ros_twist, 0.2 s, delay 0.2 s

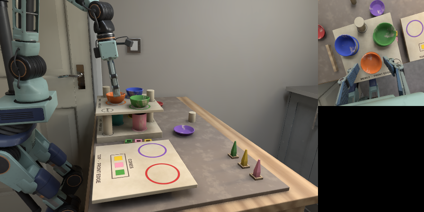R 382 -225 180, 14 -1 -99, -4 -100 0, 86. Base. Camera 317 -1043 366, 27 91 -30, 96 -28 2

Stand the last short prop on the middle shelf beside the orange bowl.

twist: {linear: {x: 0.224, y: 0.009, z: 0.025}, angular: {x: -0.03, y: -0.09, z: 0.00}}
gripper: {position: 0.071}
cmd_vel: {linear: {x: 0.000, y: 0.000}, angular: {z: 0.00}}
